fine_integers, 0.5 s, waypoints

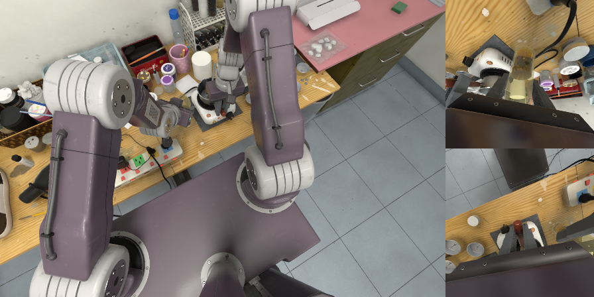R 381 -241 117, 2 11 -99, 15 98 11, 16. L 460 -132 121, 53 -43 -73, 73 67 14, 53. Camera -7 -30 820, 34 -19 -92, -49 -87 0
38130,-24102,11748,2350,31152,1767,1634,46026,-13219,12055,10292,21697,-2201,5331

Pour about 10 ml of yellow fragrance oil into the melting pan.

38125,-24092,11754,2341,31150,1762,0,49730,-16058,15148,13947,19413,-492,4333
